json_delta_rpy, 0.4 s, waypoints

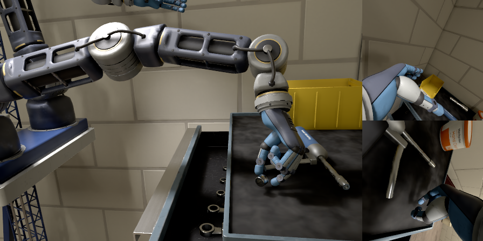R 866 -211 990, -48 -17 -86, 76 -57 -31, 11, tips 13 22 105, 13 54 105, 5 36 58, -8 35 51. L 635 158 1345, 82 -46 -34, -48 -87 2, 81, tips 13 10 103, 18 -89 104, 3 -89 105, -11 -90 102. Camera 809 -698 1235, -19 94 -27, 98 18 -7

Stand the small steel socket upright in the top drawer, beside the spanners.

{"right": {"position": {"x": -0.1, "y": -0.4, "z": 11.9}, "grip": 0.00, "thumb": {"thumb_x": 0.9, "thumb_y": 5.7, "thumb_z": -1.4}, "index": {"index_x": 0.7, "index_y": -5.2, "index_z": -1.4}, "middle": {"middle_x": -0.1, "middle_y": 0.0, "middle_z": -0.2}, "ring": {"ring_x": 0.0, "ring_y": 0.0, "ring_z": -0.1}}, "left": {"position": {"x": -0.1, "y": -0.1, "z": 0.0}, "rotation": {"roll": 0.0, "pitch": -0.1, "yaw": 0.0}}}
